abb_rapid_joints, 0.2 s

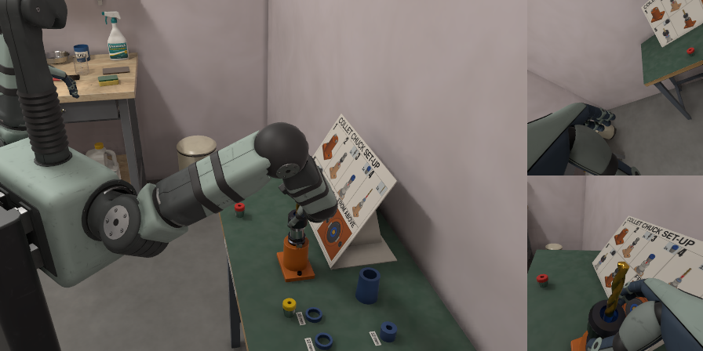R joints 141 41 -8 107 -24 -10 -22, 512 -264 165, -3 57 -82, 100 6 0, 56, tips 13 5 104, 20 74 105, 5 74 105, -9 34 56. L joints 167 -8 -85 124 -66 -32 -32, 304 418 373, 0 0 -100, -100 0 0, 81, tips 13 10 103, 18 -89 104, 3 -89 105, -11 -90 102. Torso joints 815. Base. Camera -332 -832 895, 67 54 -51, 63 -77 1
T_ROB_R: MoveAbsJ [141.2,40.5,-8.4,107.3,-24.0,-10.1,-21.5], vmax, fine, tool0;
T_ROB_R: g_MoveTo 56.4;
T_ROB_R: Set_thumb [13.1,4.9,104.2];
T_ROB_R: Set_index [19.9,73.6,105.5];
T_ROB_R: Set_middle [5.5,74.1,105.4];
T_ROB_R: Set_ring [-8.8,33.9,55.5];
T_ROB_L: MoveAbsJ [166.6,-7.5,-84.7,124.4,-66.0,-31.9,-31.9], vmax, fine, tool0;
T_ROB_L: g_MoveTo 80.6;
T_ROB_L: Set_thumb [12.6,10.3,103.3];
T_ROB_L: Set_index [17.8,-89.0,104.3];
T_ROB_L: Set_middle [3.3,-89.5,105.3];
T_ROB_L: Set_ring [-10.6,-90.1,102.1];
Set_torso [815.2];
Set_base [0.0,0.0,0.0];

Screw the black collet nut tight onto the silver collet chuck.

T_ROB_R: MoveAbsJ [130.4,40.4,-2.5,88.7,-32.8,-36.4,-29.1], vmax, fine, tool0;
T_ROB_R: g_MoveTo 56.3;
T_ROB_R: Set_thumb [13.0,5.1,104.2];
T_ROB_R: Set_index [20.0,73.4,105.4];
T_ROB_R: Set_middle [5.5,74.7,105.3];
T_ROB_R: Set_ring [-8.8,33.9,55.6];
Set_base [0.1,0.1,0.0];
